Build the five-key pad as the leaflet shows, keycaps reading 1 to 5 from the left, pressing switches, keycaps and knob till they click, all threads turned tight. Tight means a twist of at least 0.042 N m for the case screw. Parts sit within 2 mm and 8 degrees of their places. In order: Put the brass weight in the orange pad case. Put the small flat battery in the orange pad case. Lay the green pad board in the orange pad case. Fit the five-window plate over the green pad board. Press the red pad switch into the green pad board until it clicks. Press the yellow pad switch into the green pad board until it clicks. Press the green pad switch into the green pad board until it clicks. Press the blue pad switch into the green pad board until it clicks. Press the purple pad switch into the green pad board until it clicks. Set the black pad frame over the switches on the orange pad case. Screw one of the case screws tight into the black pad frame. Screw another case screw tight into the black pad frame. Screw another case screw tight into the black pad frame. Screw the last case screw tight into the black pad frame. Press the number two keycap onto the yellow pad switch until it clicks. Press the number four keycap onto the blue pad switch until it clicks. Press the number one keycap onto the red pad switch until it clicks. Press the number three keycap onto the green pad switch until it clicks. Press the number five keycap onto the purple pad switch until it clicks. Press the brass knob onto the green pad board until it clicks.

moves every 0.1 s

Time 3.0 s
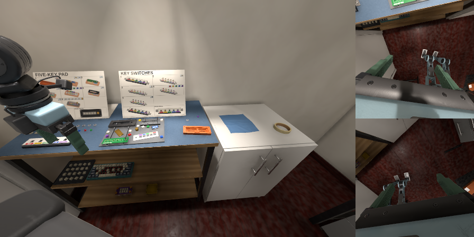C536 R614570269500600501595500467110e633517194 L425563305500600501595500468110e363513259

hold
B503498503
B510493511
B520487522
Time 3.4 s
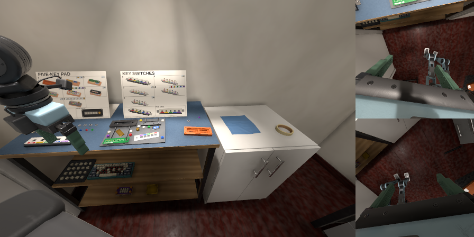C536 R614569269501600501595500467110e633517193 L425563305501600501595500468110e364513260

B530481533
B539476542
B546473549
B549471553
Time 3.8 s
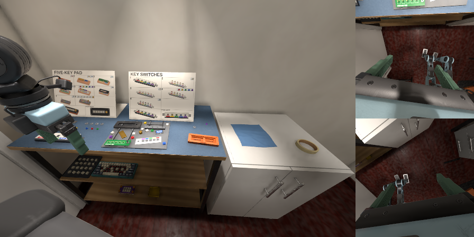C536 R614570269500600501595500467110e630517189 L425563305500600501595500468110e362513260

B551469556
B551469556
B549471552
B545473548
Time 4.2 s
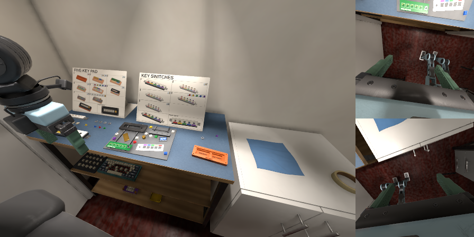C536 R614570269500600501595500467110e630517190 L425563305500600501595500468110e361513259

B538477541
B530482534
B520488523
B510493512
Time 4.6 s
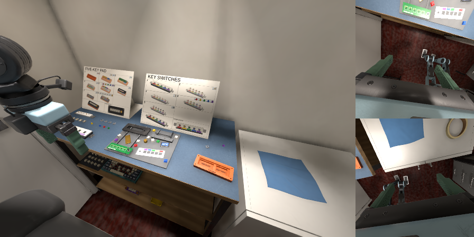C536 R614570269500600500595500467110e632517193 L425563305500600501595500468110e362513259

hold
hold
hold
hold
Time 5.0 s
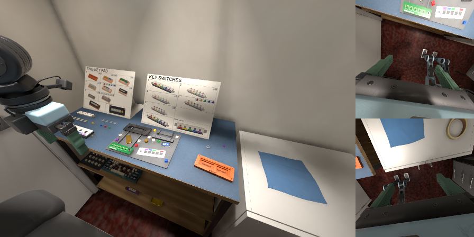C536 R614570269500600501595500467110e633517194 L425563305500600501595500468110e363513259

hold
hold
hold
hold
hold
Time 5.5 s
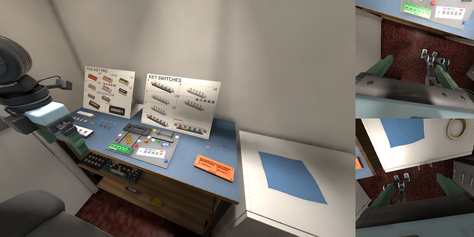C536 R614570269500600501595500467110e633517194 L425563305500600501595500468110e363513259

hold
hold
L499501501500499499500
L499502502500498498500
L498503502500498497500
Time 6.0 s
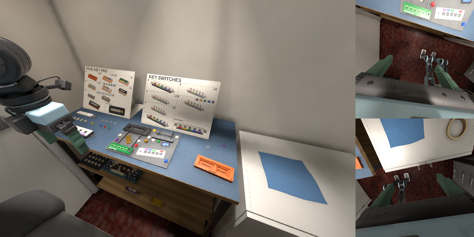C536 R614570269500600501595500467110e633517194 L425564306502600501595498470110e363514259

L498505503499497497500
L498506504499496496500
L499507505499496495500e494516501
L499508505499496494500e493521501
